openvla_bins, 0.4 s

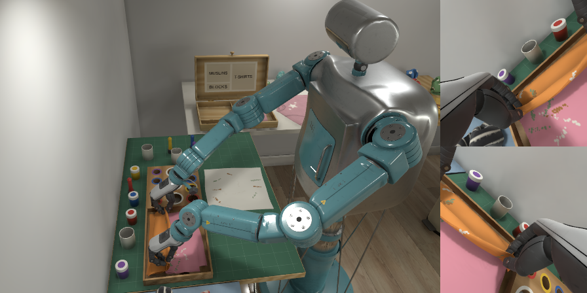R -197 225 1167, 1 80 60, -99 10 -12, 0, tips 15 37 124, 21 52 125, 5 50 125. L -165 344 1006, 4 80 59, 99 -12 10, 0, tips 15 -41 122, 21 -55 125, 4 -55 124. Base. Camera 1696, 4 -81 -59

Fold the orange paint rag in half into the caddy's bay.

137 133 134 129 135 122 0 128 128 128 128 128 128 128 128 128 137 133 134 129 130 125 0 128 128 128 128 128 128 128 128 128 128 128 128
